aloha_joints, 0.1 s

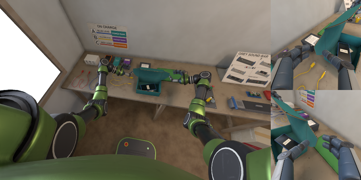R joints 18 28 67 62 -108 2, 704 -208 201, 65 64 -41, 75 -61 24, 34, tips 0 -26 146, 12 25 147, -12 25 147. L joints 13 27 71 61 -105 8, 704 158 197, 63 -63 -45, -76 -61 -23, 34, tips 0 26 146, 12 -25 147, -12 -25 146. Torso joints 684. Base. Camera 103 12 874, 51 9 -86, 17 -99 0
[0.221, 0.463, 1.247, 1.071, -1.832, 0.144, 0.27, 0.000, 0.026, 0.146, 0.012, -0.025, 0.147, -0.012, -0.025, 0.146, 0.318, 0.497, 1.178, 1.091, -1.885, 0.040, 0.27, 0.000, -0.026, 0.146, 0.012, 0.025, 0.147, -0.012, 0.025, 0.147, 0.684, 0.000, 0.000, 0.000]

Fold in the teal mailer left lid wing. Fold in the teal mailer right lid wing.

[0.224, 0.472, 1.226, 1.097, -1.832, 0.152, 0.27, 0.000, 0.026, 0.146, 0.012, -0.025, 0.146, -0.012, -0.025, 0.146, 0.318, 0.496, 1.181, 1.091, -1.886, 0.041, 0.27, 0.000, -0.026, 0.146, 0.012, 0.026, 0.147, -0.012, 0.026, 0.147, 0.684, 0.000, 0.000, 0.000]
